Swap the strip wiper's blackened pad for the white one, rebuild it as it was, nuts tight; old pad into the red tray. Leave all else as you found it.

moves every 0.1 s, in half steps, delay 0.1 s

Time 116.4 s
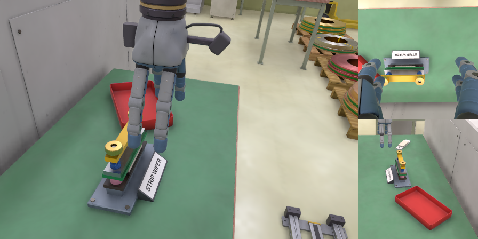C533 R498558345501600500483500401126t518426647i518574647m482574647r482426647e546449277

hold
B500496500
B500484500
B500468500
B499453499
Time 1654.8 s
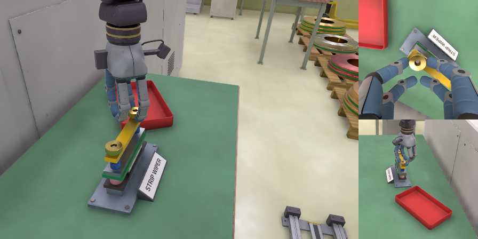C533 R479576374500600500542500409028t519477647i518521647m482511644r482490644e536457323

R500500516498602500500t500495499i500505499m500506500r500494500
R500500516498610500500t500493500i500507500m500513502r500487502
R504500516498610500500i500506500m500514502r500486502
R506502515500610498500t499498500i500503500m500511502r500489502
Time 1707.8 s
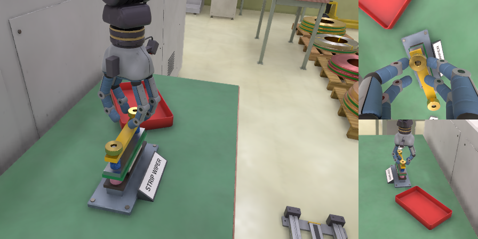C533 R481576372500600500589500454028t519478646i518521647m482518646r482481646e537456321

Rt500512496i500482493m500486494r500514494
R500500500500494500500r500511495
R502500500500486500500t500512496i500481493m500491497r500508497
R504500500500468500500m500496499
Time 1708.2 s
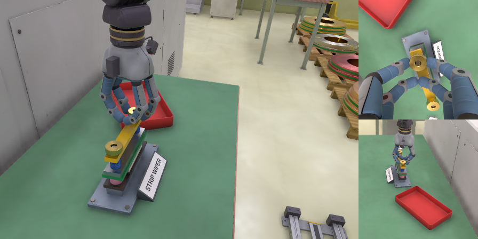C533 R481576372500600500591500458024t519480646i518520646m482506641r482492641e537456321

R508500497500450500500r500503500
R512500499500426500500
R514500500500404500500
R516500502502390500500i500483494m500498499r500502499
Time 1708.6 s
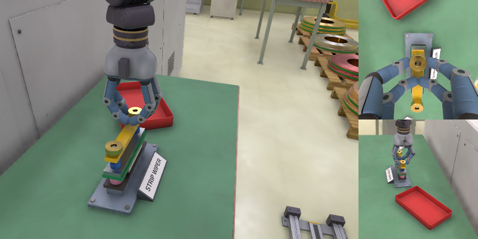C533 R484576372500600500600500505024t520480646i518520646m482506642r482493642e538455321

R516500502502384500500t499511497i500484495m500499500r500501500
R515498508502382500500t499509497i500485495m500500501r500500501
R512500513500382500500i500485495m500501500r500499500
R510500515500384500500t499507498i501487496m500502501r500498501
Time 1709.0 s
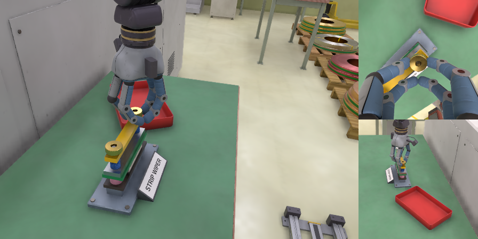C533 R487576373500600500566500575024t519481646i518521647m482507643r482492643e540455321

R508500515500384500500t499505498i501489497m500504501r500496501
R508500515500382500500i501491498m500505502r500495502
R500500518500382502500
R498500516502384500500t499507498i501488496m500501500r500499500
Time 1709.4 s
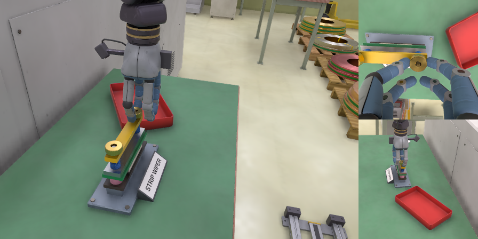C533 R488576376500600500490500600025t519480646i518521647m482511644r482488644e540455323

R494500517502384500500t500508497i501486495m500496498r500504498
R489500513502384500500t500509497i501484495m500495498r500505498
R489500513500384500500t500510496i501484494m500495498r500505498
R487500510500384500500t499509497i501486495m500498499r500502499
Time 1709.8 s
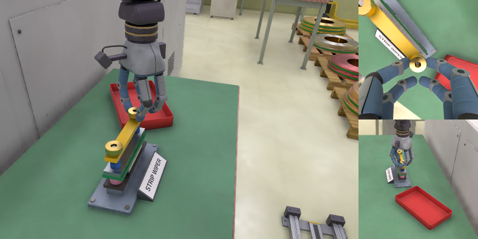C533 R486576379500600500422500562024t519480646i518520647m482507642r482491643e539457325

R485500508500382500500t499510497i501485495
R485498506502382502500
R482500500502384500500
R482498500502384500500
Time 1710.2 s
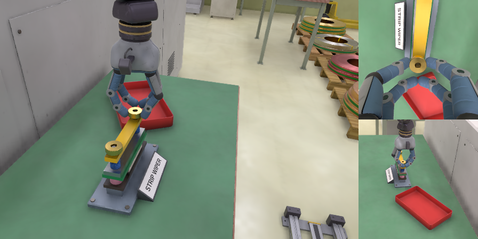C533 R483576380500600500400500496023t519480646i518520647m482507642r482492642e537458326

R483500496500384500500t499509497i501487496m500501501r500499501
R485500490500382502500t499508497i501489496m500503501r500497501
R485500490502382502500i501489496r500498501
R490500485502384500500i501490497m500502501r500498501
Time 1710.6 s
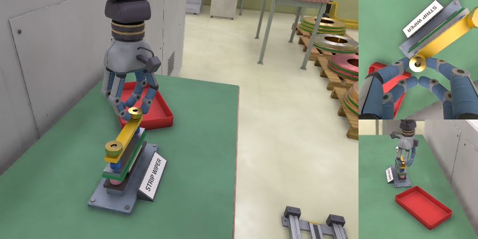C533 R480576378500600500442500418024t519479647i518520646m482509643r482490643e535458325

R492498485502384500500i501489496
R498500482500384500500t499509497i502488496m500499500r500501500
R500500482500384500500t499510497i502486496m500497499r500503499
R500500484500396502500t499511496i502485495m500496498r500504498
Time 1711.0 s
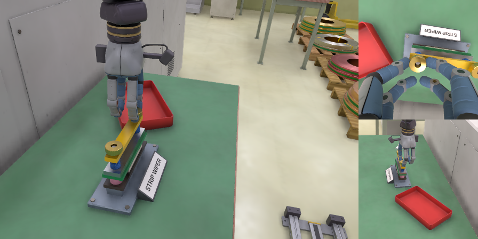C533 R479576375500600500519500402024t519479647i518520646m482509643r482490643e535458323

R505498487500416500500t499510497i502488497m500499500r500501500
R505500491500444500500i502487496
R502500496500472500500i502487496
Rt500509497i502488496m500501500r500499500
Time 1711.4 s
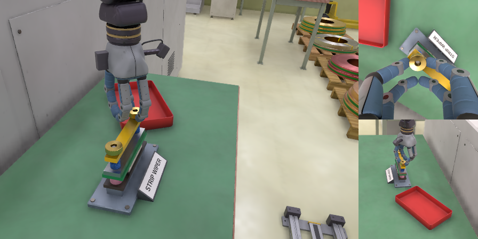C533 R480576373500600500557500418024t518479647i518520647m482508643r482491643e536457322

Rt500508497i502490497m500502500r500498500
Rt500507498i502491498m500503501r500496501
R500500500500504500500t500504499i501496499m500501501r500499501
R500500500500510500500t499500500i500499500m500499500r500501500
R498500502500520500500i500500499
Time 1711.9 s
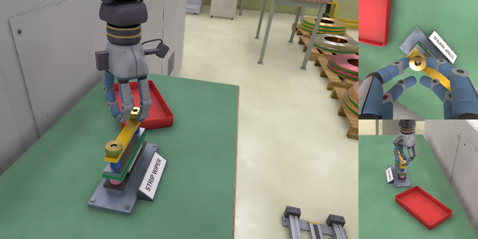C533 R480576373500600500557500417025t519479647i518520647m482510644r482489644e536457322

R496500504500534500500t500499500i500501500m500500499r500501500
R497500508500556500500i500501500m500501500r500499500
R497500512500580500500t500499500i500501500m500502500r500498500
R498500514500598500500t500496499i500505499m500506500r500494500
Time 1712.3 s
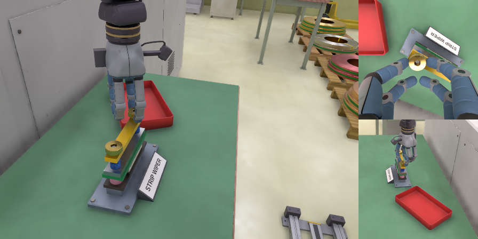C533 R479576375500600500521500402029t519477647i518522647m482510643r482489644e536457323

R500502516498604500500t500492499i500507499m500515502r500486501
R504500516498604500500t500494500i500506500m500515503r500486503
R506500515498604500500t500498500m500513503r500488502
R508500513500604500500
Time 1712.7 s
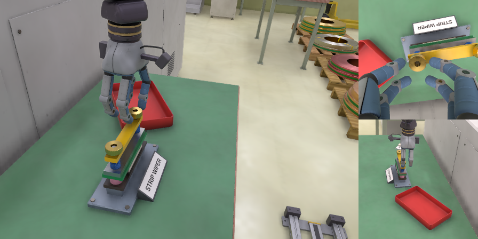C533 R479576378500600500451500413041t518470647i518528647m482524646r482476646e535458325

R512502513500604498500
R513500509498604498500t500501500m500502500
R515500506498604500500r500499501
R515500504500604500500
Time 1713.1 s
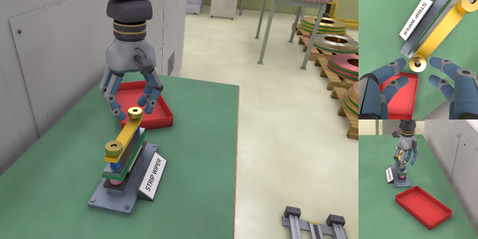C533 R482576380500600500405500468040t518472647i518528647m482528646r482473646e536458326

R516500502500604500500
R516500498500604500500
R516500496500604500500
R513500492498604500500
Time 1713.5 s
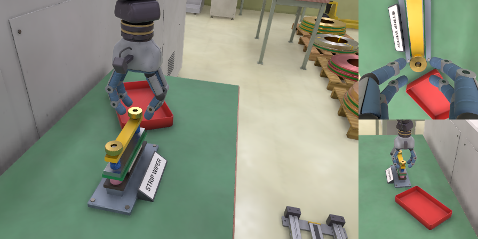C533 R485576380500600500405500531040t518472647i518528647m482528646r482472647e538457325

R513500490498604500500
R509500493500582500500
R504500496500544500500
hold
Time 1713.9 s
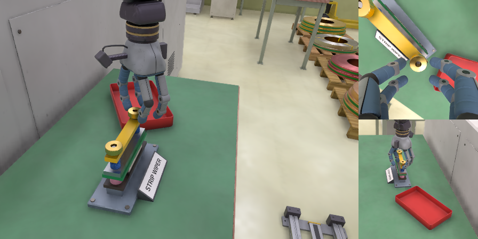C533 R487576378500600500442499582040t518472647i518528647m482528646r482472647e540456324

hold
hold
Rt500503500i500496500m500497500r500504500
Rt500505500i500495500m500494500r500506500
Rt500505500i500495500m500490500
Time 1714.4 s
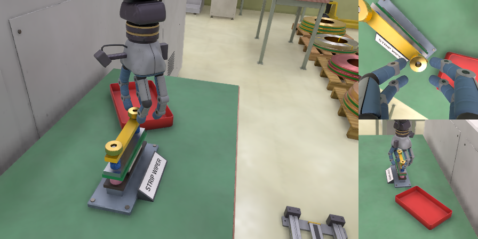C533 R487576378500600500443500582035t518474647i518526647m482526646r482475647e540456324

Rt500505500i500495500m500496500r500506500
Rt500505500i500495500m500496500r500505500
Rt500501500i500498500m500499500r500502500
Rt500504499i500493498m500493498r500507498
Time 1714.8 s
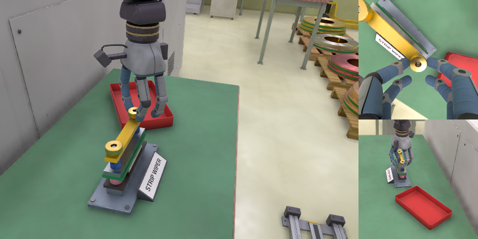C533 R487576378500600500443500582027t519479647i518522647m482520646r482480647e540456324

Rt500508497i500487495m500487496r500512495
Rt500511496i500483494m500484494r500516494
Rr500511495
R500500500500494500500t500512496i500482494m500492497r500508497
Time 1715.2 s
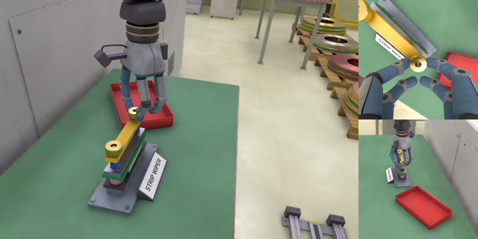C533 R487576378500600500443500582024t518480646i518520646m482507642r482493642e539456324

R498500502500486500500m500496499r500504499
R496500504500468500500
R495500507500450500500t500511496i500483494m500497499r500503499
R493500507500428500500t500510496i500485495m500498499r500502499
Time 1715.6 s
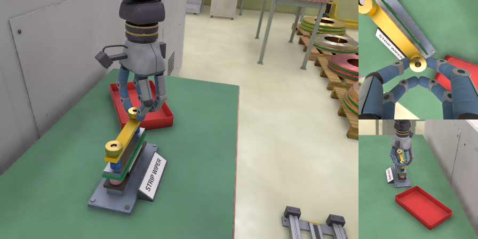C533 R486576379500600500427500569024t519480646i518520646m482506642r482493642e539457325

R489500507502410500500t499509497i500486496m500499500r500501500
R487498508502396500500i500488496m500500501r500499500
R485498506502392500500t498507498m500501501
R484500502500392500500i500488496r500499500
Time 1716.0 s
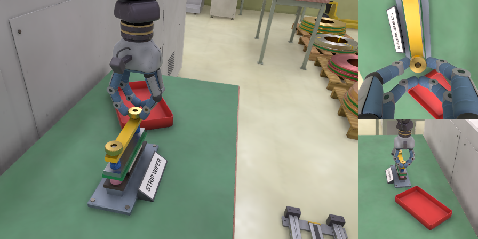C533 R484576380500600500402500517024t519480646i518520646m482507643r482492643e538457325

R484500500502394502500t499507498i501490497m500501500r500499501
R484500500502394502500
R485500494502392500500t500507498i501492498m500502501r500498501
R485500492500392500500i501491498
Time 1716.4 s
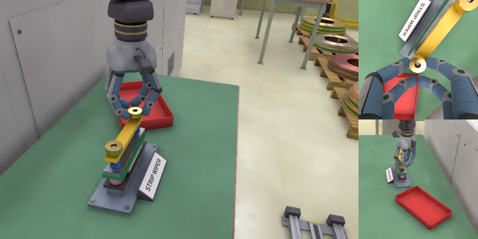C533 R481576379500600500421500439024t519480647i518520646m482508643r482491644e536458325

R488500485500392500500t499506498i501493498m500503501r500498501
R492498485500394502500i501493498
R492498485502394502500i501493498
R498500484502394500500i501493498
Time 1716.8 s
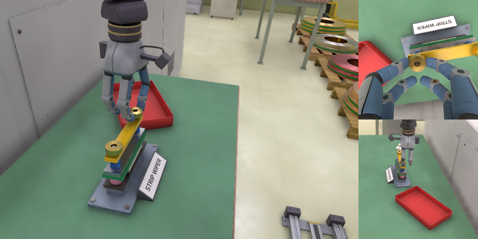C533 R479576377500600500484500401025t519479647i518520647m482511644r482489644e535458324

R500500484502392500500t500508497i501492497m500499499r500501499
R502500486500402500500t500509497i501491497m500497499r500502499
R503500488500420500500t500509497i501490497r500503499
R501500492500448500500t499511497i501487496m500496499r500504499
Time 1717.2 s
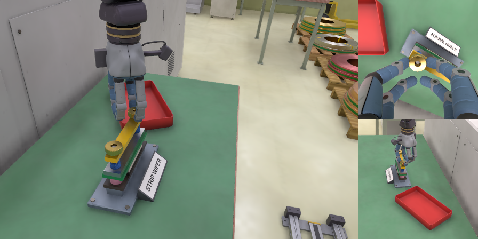C533 R479576374500600500543500410025t519479646i518520647m482509644r482490644e536457323

R502500496500474500500i501486496m500496499
Rt499510497i501488496m500498499
Rt499507497i501490497m500501500r500498500
Rt499506498i501493498m500504501r500496501
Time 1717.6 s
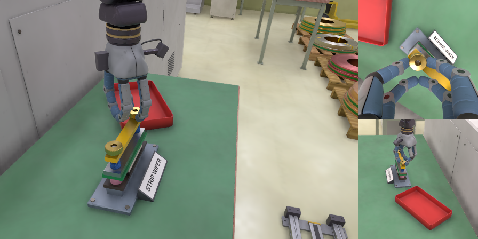C533 R479576373500600500558500419024t519480647i518520647m482508643r482492643e536457322

R500500500500504500500t500503499i501496499m500502501r500498501
R500500500500510500500t500501500i500499500m500499500r500501500
R498500502500520500500t501500500i500501500
R498500504500534500500t500499500m500499499r500501499
R497500508500558500500i500501500m500501500r500499500
